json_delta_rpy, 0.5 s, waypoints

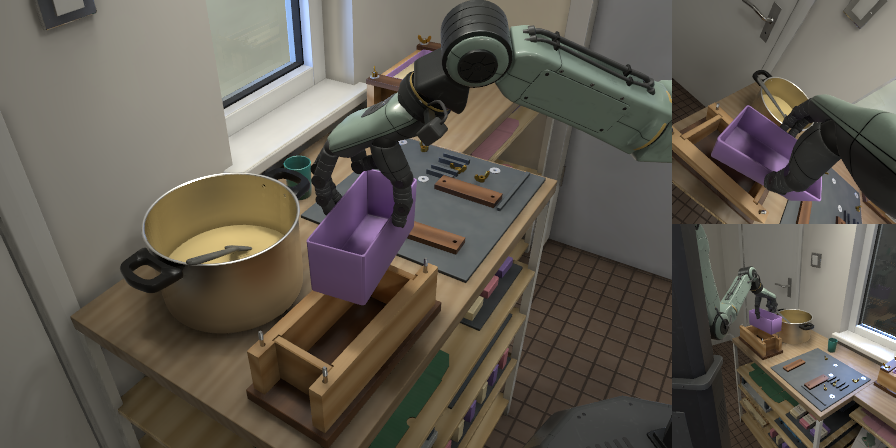R 583 -145 231, 0 0 -100, 77 -64 0, 75, tips 19 7 148, 31 101 150, 8 102 150, -14 52 67. Base. Camera 757 498 703, -16 -78 -60, -97 24 -4

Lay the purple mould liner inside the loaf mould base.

{"arm": {"position": {"x": 36.3, "y": 40.8, "z": -20.8}, "rotation": {"roll": 0.2, "pitch": 0.0, "yaw": -10.4}, "grip": 0.53, "thumb": {"thumb_x": 1.0, "thumb_y": 12.0, "thumb_z": 0.0}, "index": {"index_x": -1.0, "index_y": -5.4, "index_z": 0.0}, "middle": {"middle_x": -0.1, "middle_y": -6.5, "middle_z": -1.4}, "ring": {"ring_x": 0.0, "ring_y": 0.0, "ring_z": -0.1}}}
